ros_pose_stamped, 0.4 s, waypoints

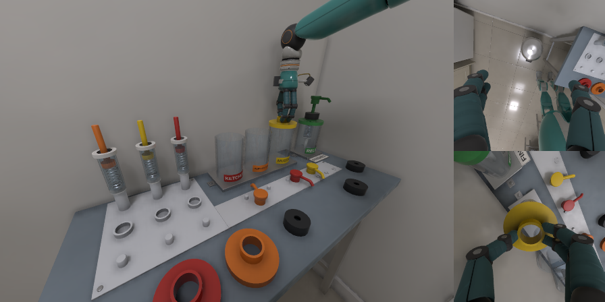R 426 -602 184, -2 0 -100, -72 69 1, 35, tips 0 -25 144, 12 27 146, -12 26 146. L 490 290 369, 0 0 -100, 0 -100 0, 126, tips 0 75 145, 12 -74 147, -12 -74 147. Base. Head -45 24. Camera 174 -65 293, 65 -64 -41, -70 -71 0
right_pose: {position: {x: 0.4258, y: -0.6019, z: 0.1841}, orientation: {x: 0.392, y: -0.920, z: -0.004, w: 0.008}}
right_gripper: {position: 0.0347}
right_thumb: {thumb_x: 0.0000, thumb_y: -0.0251, thumb_z: 0.1443}
right_index: {index_x: 0.0115, index_y: 0.0271, index_z: 0.1460}
right_middle: {middle_x: -0.0115, middle_y: 0.0263, middle_z: 0.1461}
left_pose: {position: {x: 0.4900, y: 0.2896, z: 0.3687}, orientation: {x: -1.000, y: 0.000, z: 0.000, w: 0.001}}
left_gripper: {position: 0.1261}
left_thumb: {thumb_x: 0.0000, thumb_y: 0.0751, thumb_z: 0.1454}
left_index: {index_x: 0.0115, index_y: -0.0741, index_z: 0.1465}
left_middle: {middle_x: -0.0115, middle_y: -0.0741, middle_z: 0.1465}
base: {forward: 0.0000, left: 0.0000, turn_left: 0.000}
head: {pan: -0.779, tilt: 0.418}

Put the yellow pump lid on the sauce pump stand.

right_pose: {position: {x: 0.4269, y: -0.6023, z: 0.1672}, orientation: {x: 0.392, y: -0.920, z: -0.003, w: 0.008}}
right_gripper: {position: 0.0192}
right_thumb: {thumb_x: 0.0000, thumb_y: -0.0007, thumb_z: 0.1351}
right_index: {index_x: 0.0115, index_y: 0.0061, index_z: 0.1390}
right_middle: {middle_x: -0.0115, middle_y: 0.0062, middle_z: 0.1399}
left_pose: {position: {x: 0.4896, y: 0.2899, z: 0.3692}, orientation: {x: -1.000, y: 0.000, z: 0.000, w: 0.001}}
base: {forward: -0.0001, left: 0.0000, turn_left: 0.000}
head: {pan: -0.777, tilt: 0.419}
